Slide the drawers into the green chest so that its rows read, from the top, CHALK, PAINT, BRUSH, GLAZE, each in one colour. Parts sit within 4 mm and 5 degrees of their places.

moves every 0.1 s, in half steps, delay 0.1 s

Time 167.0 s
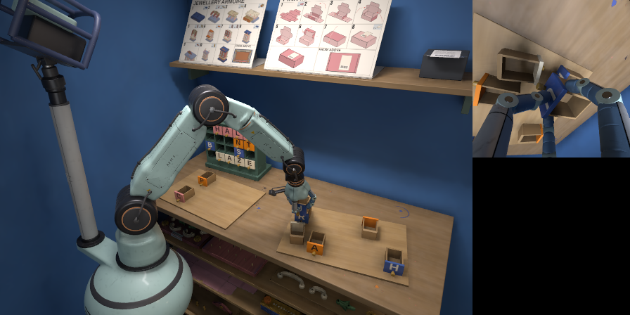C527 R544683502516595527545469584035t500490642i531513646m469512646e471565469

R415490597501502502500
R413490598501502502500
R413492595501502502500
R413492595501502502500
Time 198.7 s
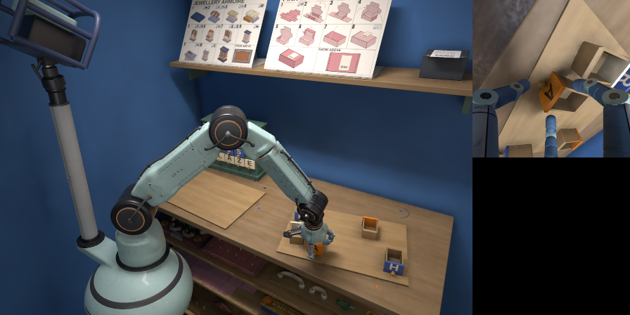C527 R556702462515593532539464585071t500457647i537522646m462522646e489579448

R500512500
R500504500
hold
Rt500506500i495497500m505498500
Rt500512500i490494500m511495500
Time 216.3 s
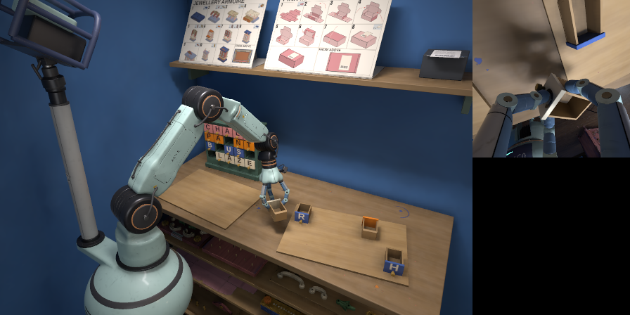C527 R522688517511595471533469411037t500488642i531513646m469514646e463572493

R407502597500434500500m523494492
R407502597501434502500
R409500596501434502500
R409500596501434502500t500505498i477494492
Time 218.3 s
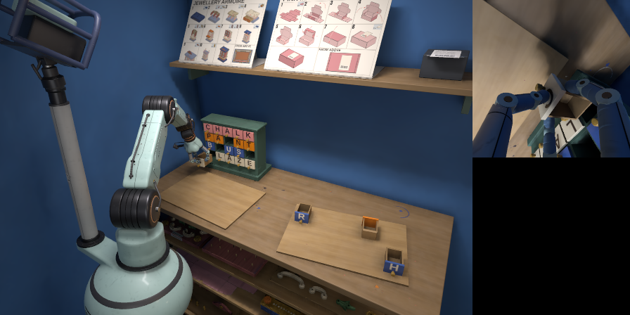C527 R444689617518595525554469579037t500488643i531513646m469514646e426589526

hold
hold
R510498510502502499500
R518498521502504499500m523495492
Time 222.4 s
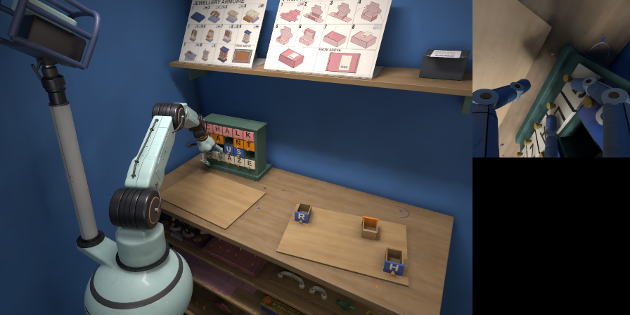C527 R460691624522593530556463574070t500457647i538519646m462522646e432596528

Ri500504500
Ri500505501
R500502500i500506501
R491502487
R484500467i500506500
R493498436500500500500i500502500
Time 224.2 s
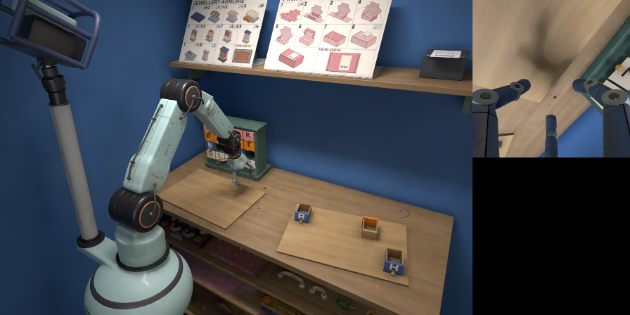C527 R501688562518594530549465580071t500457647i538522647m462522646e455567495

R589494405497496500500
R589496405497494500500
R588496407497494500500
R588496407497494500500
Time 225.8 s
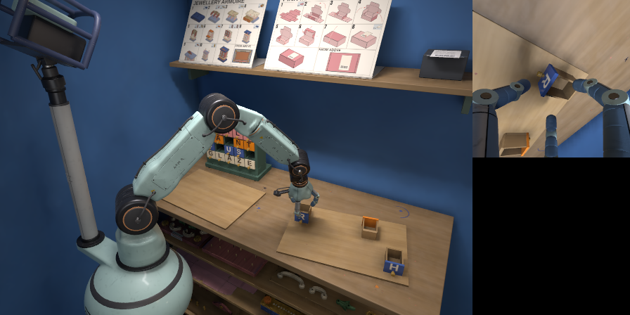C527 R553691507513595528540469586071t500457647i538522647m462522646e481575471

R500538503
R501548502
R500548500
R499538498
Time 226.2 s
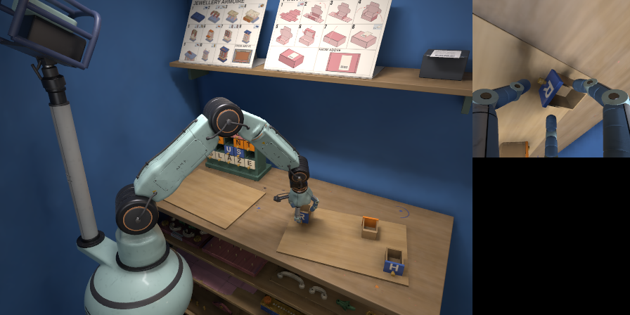C527 R553700507513595528540469587071t500457647i538522647m462522646e485580473

R499526498
R500512500
hold
hold
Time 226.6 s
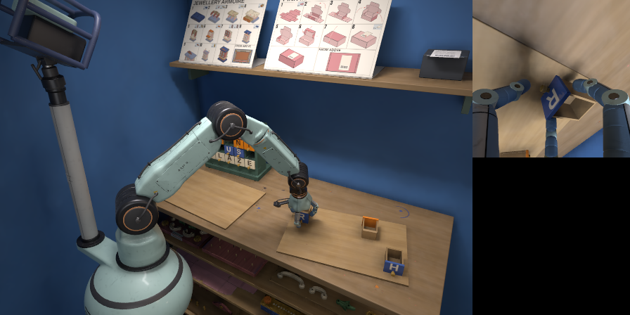C527 R553703507513595528540469586071t500457647i538522647m462522646e487582473

Rt500506500i495496500m505497500
Rt500512500i490493500m510494500
Rt500512500i489493500m510494500
Rt500512500i489494500m510494500
Rt500512500i500501499m499501500
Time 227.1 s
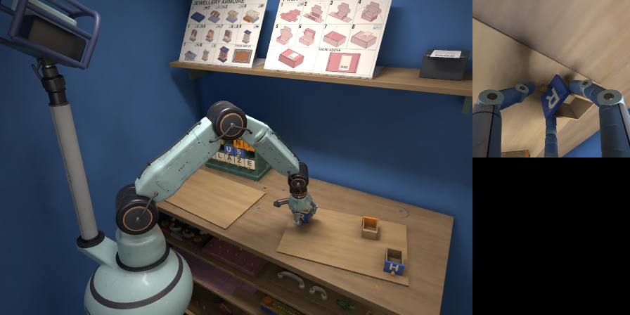C527 R553703507513595528540469586054t500468647i532517648m468518647e487582473

Rt500512500
Rt500513500
Rt500512499
Rt500501498i492496498m508496498
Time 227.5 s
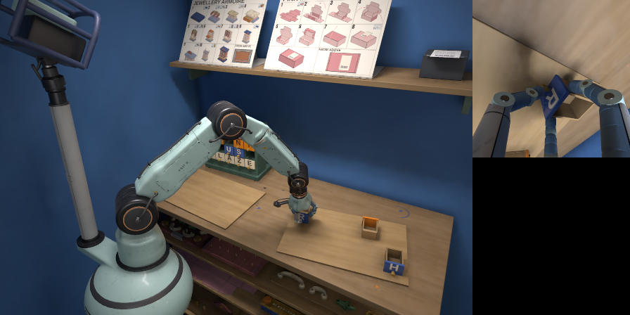C527 R553703507513595528540469586046t500483647i533518647m466519647e487582473

Rt500503496i485492496m515492496
Rt500507494i478488492m522488492
Rt500509494i477489491m523489491
Rt500506496i478491492m522491492
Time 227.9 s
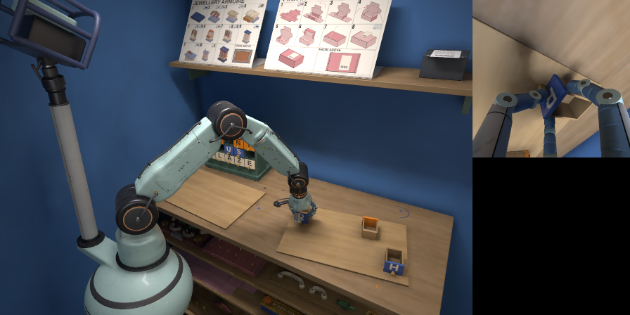C527 R553703507513595528540469586036t500490642i531512646m468513646e487582473

Rt500504498i478493493
Rm522494492
Ri478494493
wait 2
R500482500m523495493
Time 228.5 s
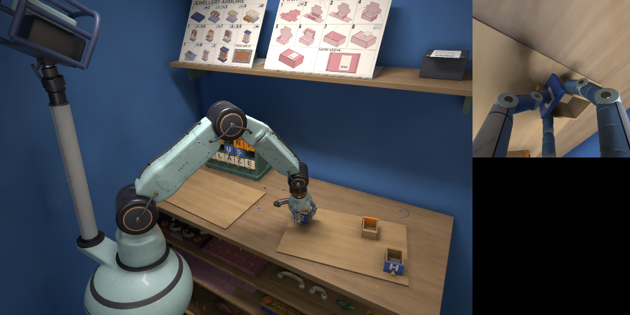C527 R553703507513595528540469586035t500490642i530512646m468512646e487582473

R497460502
R483440515
R465432533
R440442556500502500500i478495492
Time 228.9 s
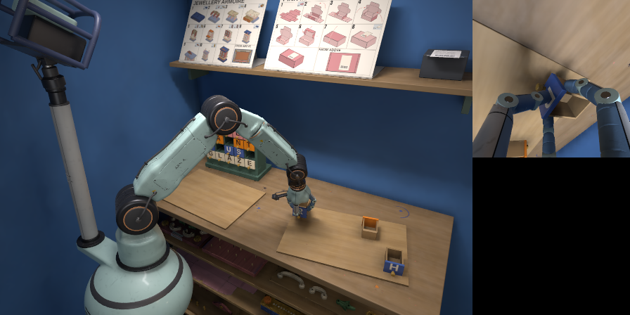C527 R549692510513595528540469586035t500490642i531512646m468512646e480575473

R418458574500504500500
R408474584500504500500
R408482584501504502500
R405486587501504502500
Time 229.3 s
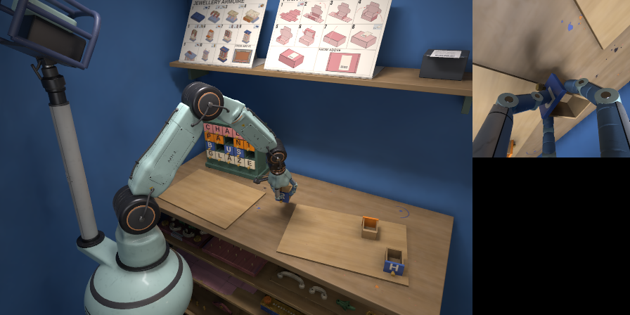C527 R531685527514595527542469585035t500490642i531512646m468512646e467566480

R405488587500504500500i477495492
R405488587500504500500
R406488585501504502500
R406488585501504502500
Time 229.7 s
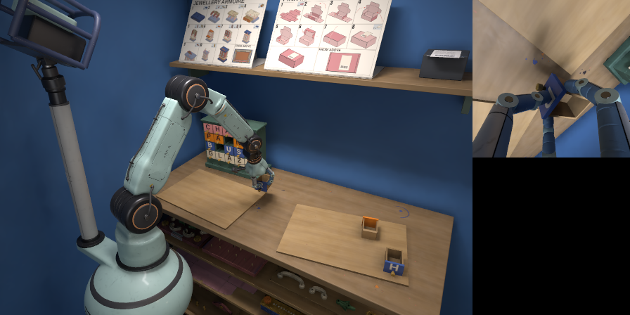C527 R510683546516595527545469584035t500490642i530512646m468512646e456563487

R406488585501504502500
R403488585501504502500m523495492
R403488585501504502500
R405488587503504500500
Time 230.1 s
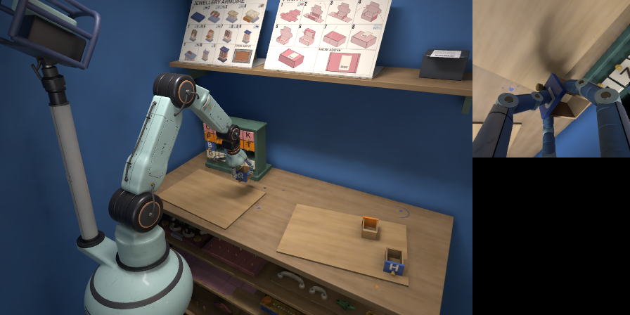C527 R490680564516595526548469582035t500490642i531512646m468512646e446562494

R406490585501506502500
R406490585
R406490585500504500500t500503498
R411488589500504500500
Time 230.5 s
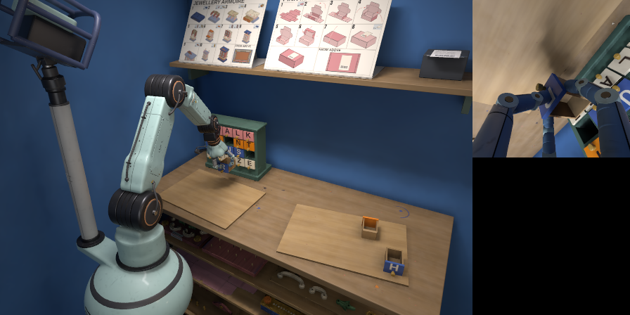C527 R470678583518595525550469581035t500490642i531512646m468512646e437565503

R418490592501504502500
R438492595503504500500i477496492
R461492593
R489496570500502500500
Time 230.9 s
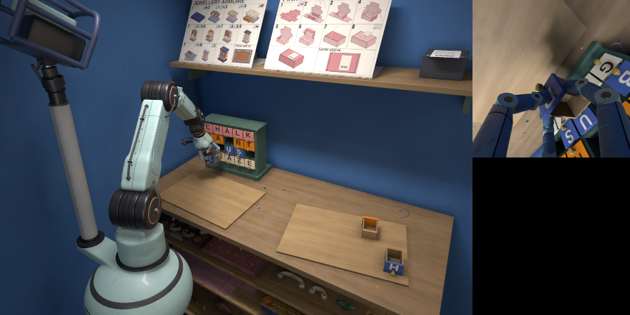C527 R456676603518595525553469579035t500490642i530512646m468512646e431574514

R509500540
R512500516t500503499
R505498504
R500498500503500500500
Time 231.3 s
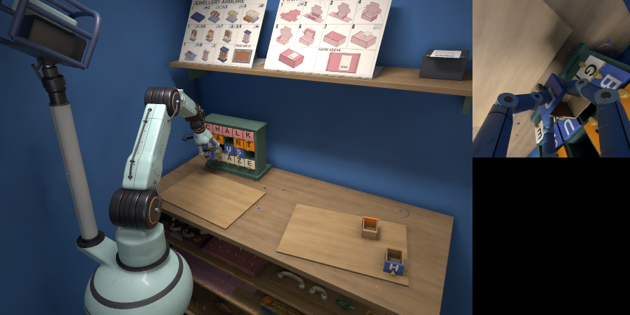C527 R457676609518595524553469579035t500490642i530512646m468512646e432578517

hold
hold
R506502508502500499500
R513500518505500496500m524496492
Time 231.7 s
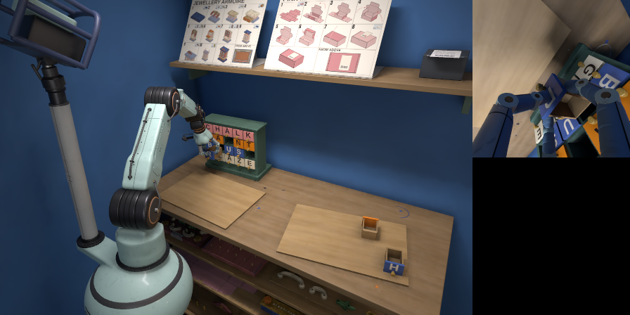C527 R458676610519595526553468579035t500490642i530512646m468512646e432578517

R518500524
R520500528i476496491
R520500528
R516500525
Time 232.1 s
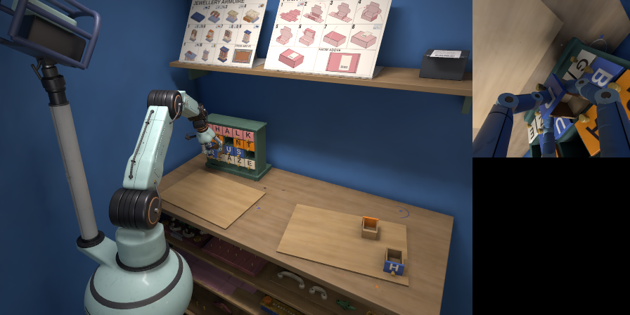C527 R462676615520594527553467578035t500490642i530512646m468513646e434583520

R509500516
hold
hold
hold
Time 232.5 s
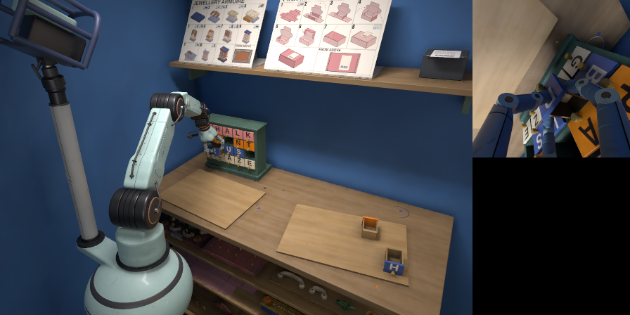C527 R463676617520594527553466578035t500490642i530512646m468513646e434585521

R500500500t500501499i488497497m512497497
Rt500501500i499500500m501500500
Rt500498500i502501500m498501500
Rt500496500i503502500m497502500
Rt500480502i508507500m492506500
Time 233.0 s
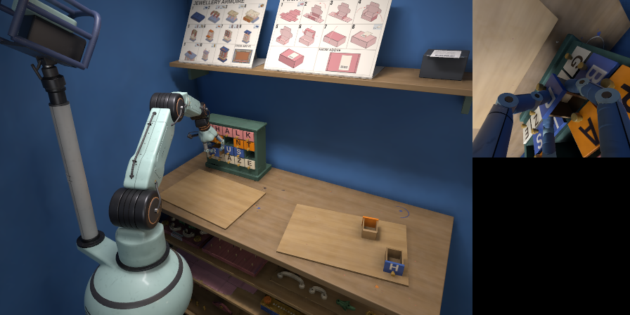C527 R463676617520594527553466578039t500489642i533513646m466514646e434585521

Rt500472504i513512500m486512500
Rt500475503i509509500m491510500
Rt500485502i502504500m499505500
Rt500493501i496499500m506499500
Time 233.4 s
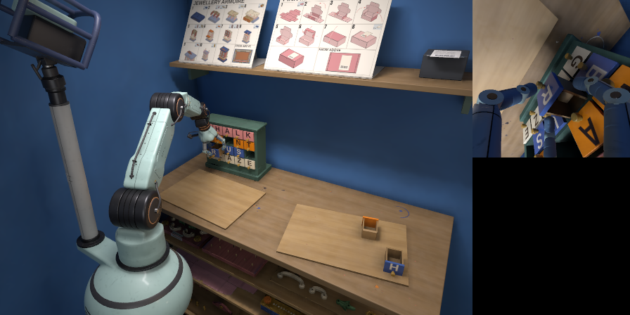C527 R463676617520594527553466578075t500462646i542522646m456524646e434585521

Ri494499500
R496500495i496499500
R491500484t500499500i498500500
R484500475
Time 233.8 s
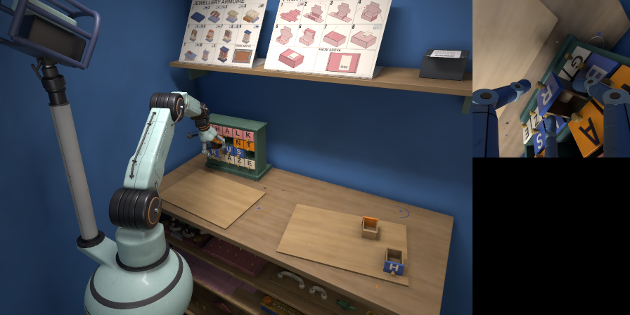C527 R463676616520594527553466578071t500457647i538522646m461522647e434583520

R478500466
R485502462500502500500
R499508461502504499500
R517514465503506498500
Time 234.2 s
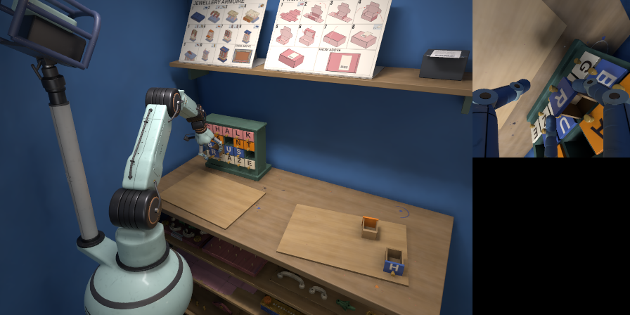C527 R459676609520594528553466577071t500457646i537522646m462522647e432577516

R533518471504506499500
R535512490503504500500
R529498513
R525492531
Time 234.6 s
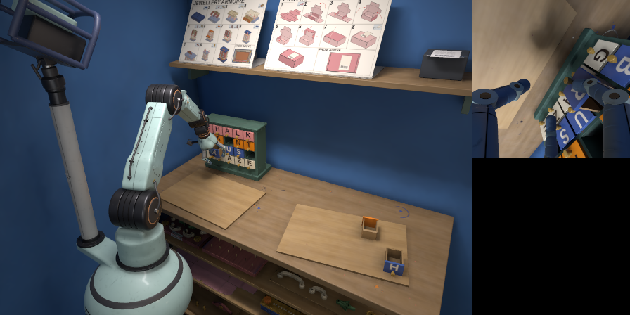C527 R465679605522593529556463575071t500457646i537522646m462522647e435576515

R523496538
R521502536
R519504533
R516502525502502499500
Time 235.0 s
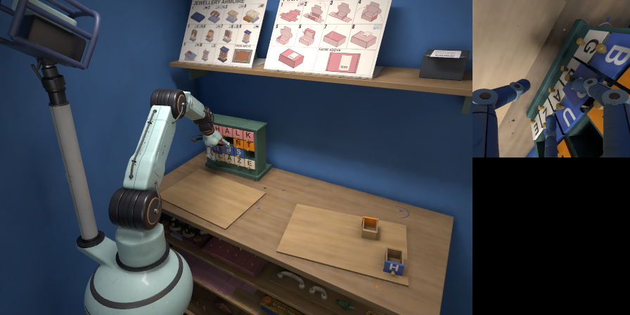C527 R470678613522593529556464575071t500457646i537522646m462522647e437583519

R510502517
R506500508
hold
R502502503i501503501
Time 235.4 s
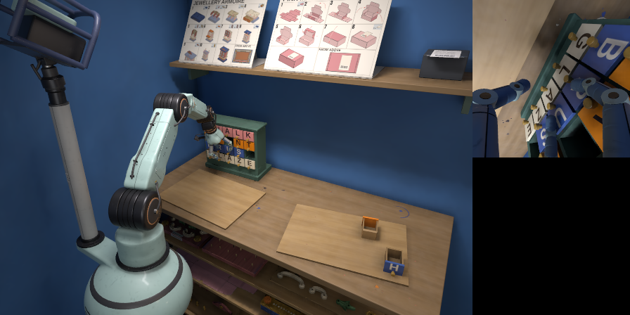C527 R472678615522593530556463574070t500457646i537519646m462522647e438585521

Ri501504501
Ri501505501
R498502497i501506500
R489502485
R478496469i500505500
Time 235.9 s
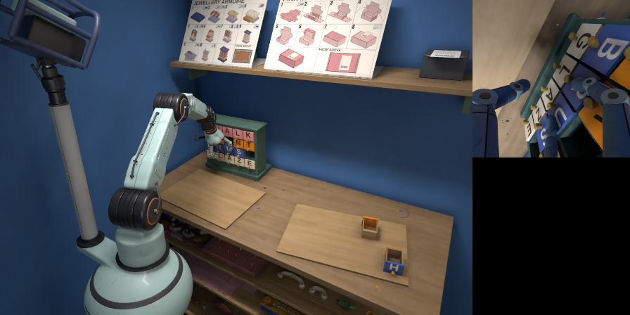C527 R471678614522593530556463574072t500457646i538523647m462522647e437584520

R468488452i500501500
R466484450i500498500
R477482465
R488486484
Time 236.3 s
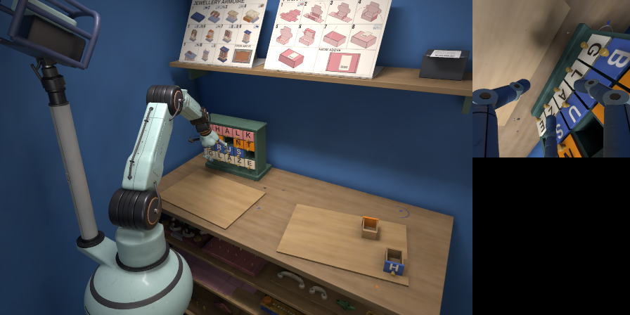C527 R465675605523593530556462574072t500457646i538523647m462522647e434574513

R495494494
hold
hold
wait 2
B500498500
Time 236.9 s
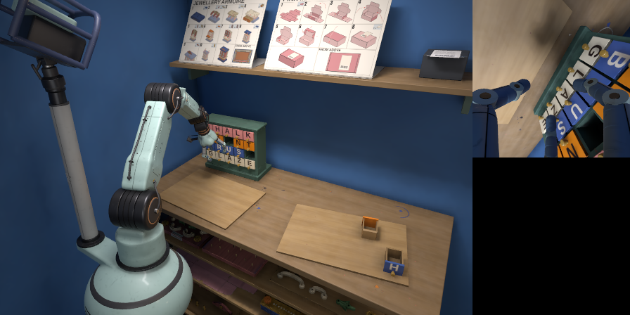C527 R465674604522593530556463574072t500457646i538522647m462522647e434574513

B500495500
B500491500
B500487500
B500484500
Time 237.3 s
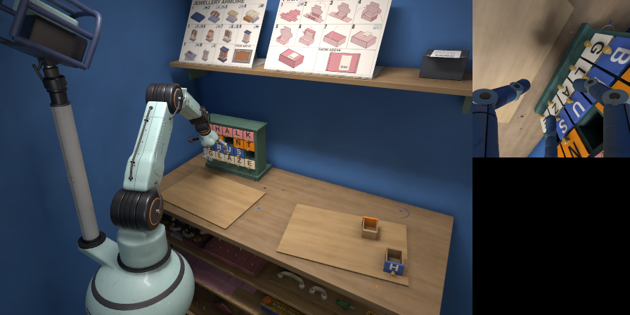C527 R467675602523593529556463574072t500457646i538522647m462522647e437574511

B500482500
B501479500
B501476500
B500473500
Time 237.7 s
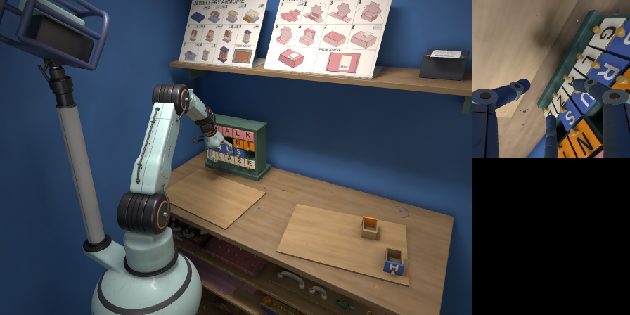C527 R475675597523593529556463574072t500457646i538522647m462522647e444574506

B500471500
B500470499
B501468499
B501466500
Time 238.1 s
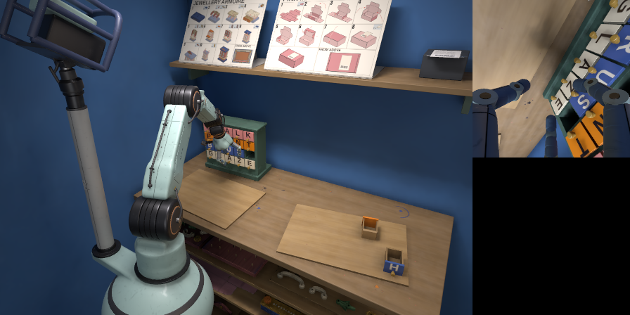C527 R486674590523593529556463574072t500457646i538522647m462522647e455574498

B501464500
B500463500
B500462500
R500500500 B500462500
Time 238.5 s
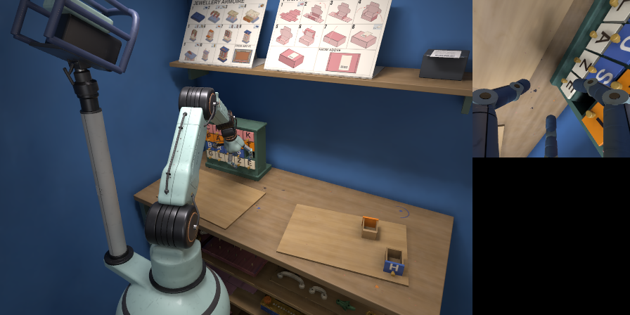C527 R499674580522593530556463574072t500457646i538522647m462522647e468574489

B501461500
B501460500
B500460500
B500460499
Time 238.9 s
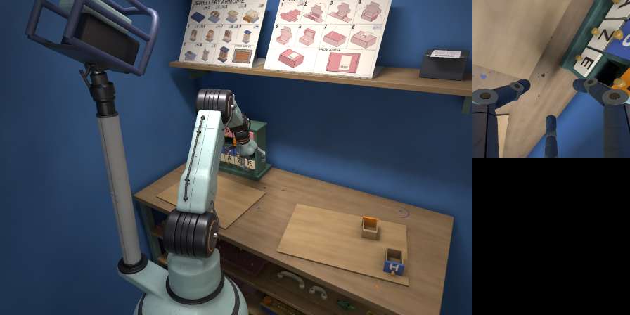C527 R513675571522593529556463574072t500457646i538522647m462522647e482574479

B501462499
B501462500
B500463500
B500464500
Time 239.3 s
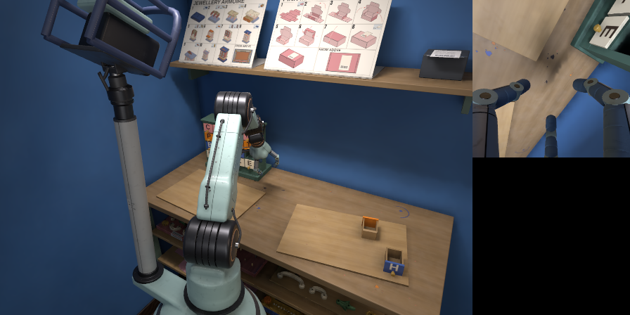C527 R527675561522593529556463574072t500457646i538522647m462522647e496574469

B501466500
B501468500
B500470500
B500472500
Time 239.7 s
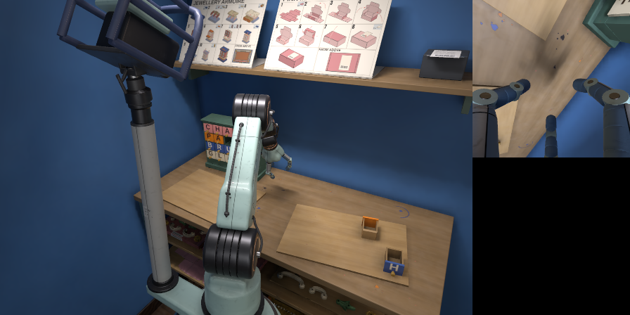C527 R539675553522593529557463574072t500457646i538522647m462522647e508574461

B500473500
B500476499
B500479499
B501482500
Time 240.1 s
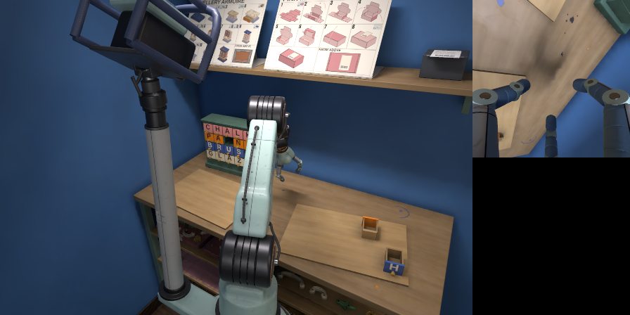C527 R548674546522593529557463574072t500457646i538522647m462522647e516574455

B501485500
B500487500
B500490500
B500494500
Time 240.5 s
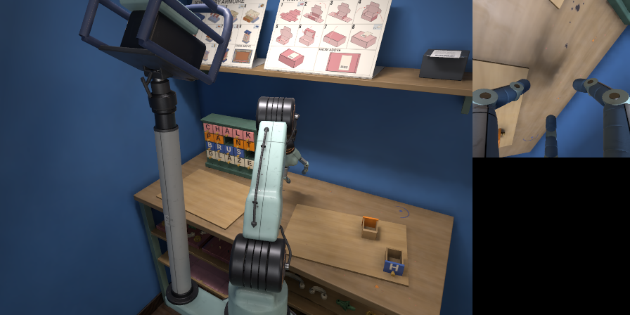C527 R552674543522593529557463574072t500457646i538522647m462522647e521574452

B500497500
hold
hold
hold
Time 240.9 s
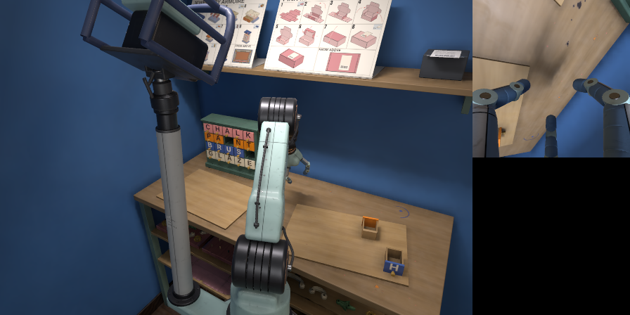C527 R553675543523593529557463574072t500457646i538522647m462522647e522574451

R516502488500520500500
R537506476498542501500
R556510462498568504500
R572512453498590504500
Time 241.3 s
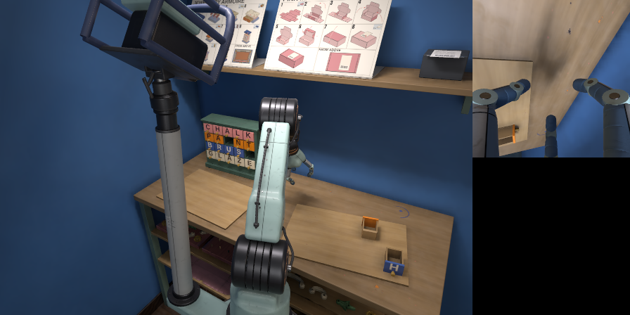C527 R560676538529593521576464554072t500457646i538522647m462522647e523575452

R580512447498600504500
R580514447498600504500
R582512446499602506500
R580514447499600506500
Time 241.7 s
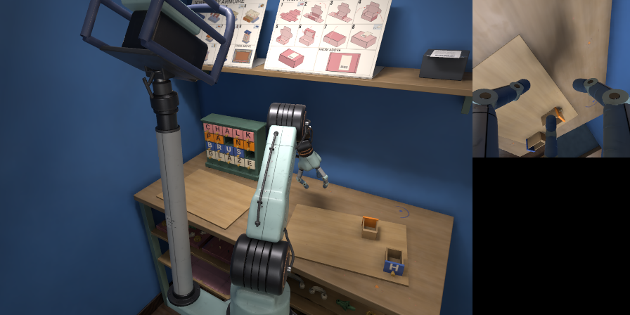C527 R577678525532595496594468487072t500457646i538522647m462522647e531581455

R583514447501600504500
R584514446502600503500
R583512444502602503500
R582514443502600503500
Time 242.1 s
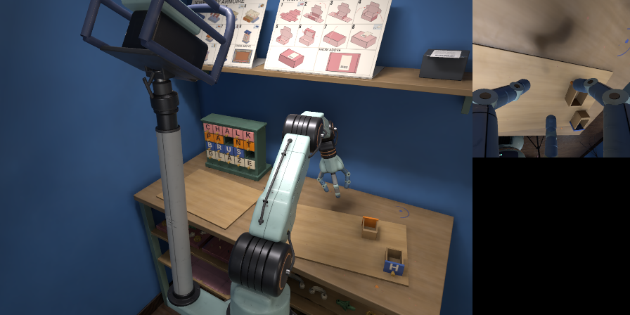C527 R595681513518596478560472425072t500457646i538522647m462522647e544592456

R583516444503600500500
R583518444503600500500
R580522444504598499500
R576526448504592499500
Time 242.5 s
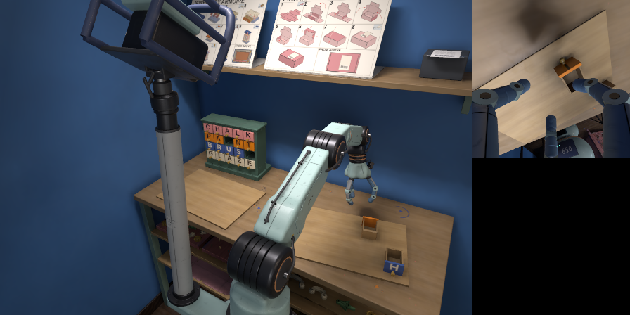C527 R612685501498597474492474404072t500457646i538522647m462522647e559605452

R552530462503564500500
R526530481502532499500
R506518495
hold
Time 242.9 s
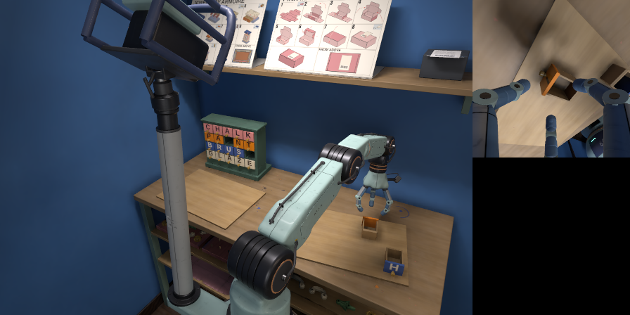C527 R619690496490597478463476410072t500457646i538522647m462522647e566612449

R500500500500500500500
hold
hold
R500518500
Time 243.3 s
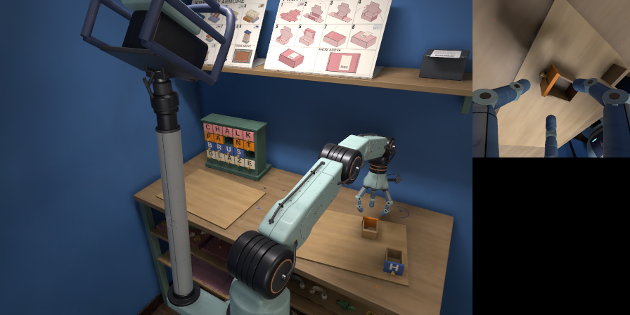C527 R619690496490597478462476411072t500457646i538522647m462522647e566612449

R502538499500502500500
R503548498
R502546499
R500538500
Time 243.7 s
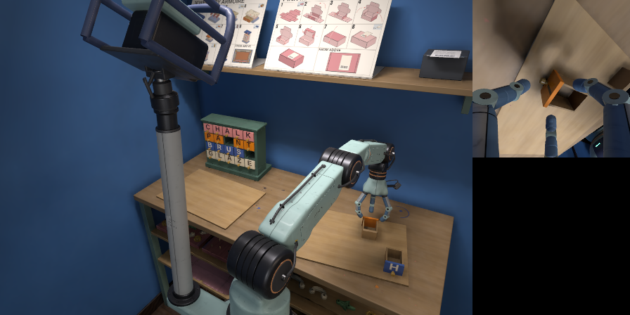C527 R620700495490597478462476411072t500457646i538522647m462522647e567617450

R498524501
R500512500
R500504500
hold
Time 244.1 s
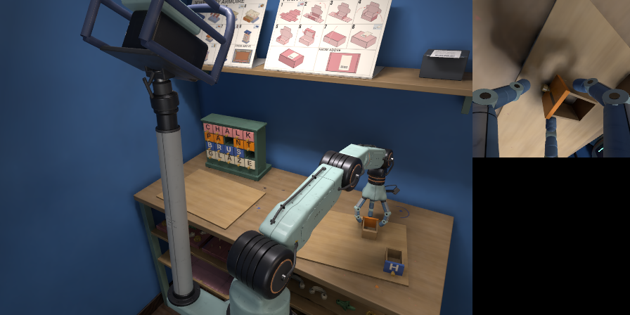C527 R620703495490597478462476411072t500457646i538522647m462522647e567618450

Rt500506500i495497500m505497500
Rt500512500i490494500m510494500
Rt500512500i490494500m510494500
Rt500512500i489494500m511494500
Rt500512500i500501500m500501500
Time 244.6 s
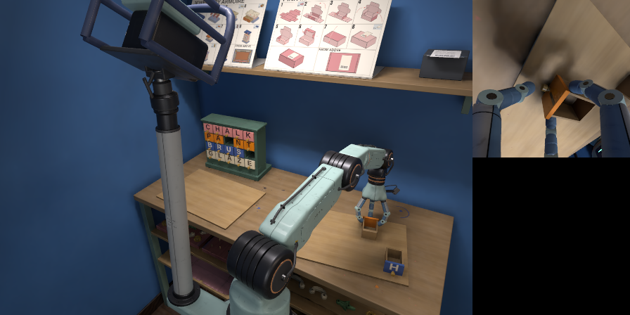C527 R620703495490597478462476411054t500468647i532518647m468517647e567618450

Rt500512500
Rt500512500m499502499
Rt500512500i500501499
Rt500500499i494497499m506497499
